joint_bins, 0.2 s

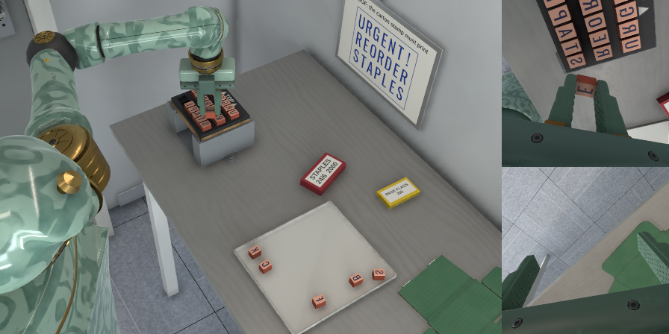R joints 122 49 -100 107 -111 113 -159, 467 -227 262, 0 0 -100, 0 100 0, 110. L joints 112 115 -98 108 126 -117 -56, 261 598 159, 1 -1 -100, 100 3 1, 21. Torso joints 290. Base. Camera 365 -373 1066, -1 66 -75, 100 2 0

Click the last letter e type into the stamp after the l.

128 128 128 128 128 128 128 255 129 137 127 101 122 130 134 0 128 128 128 128
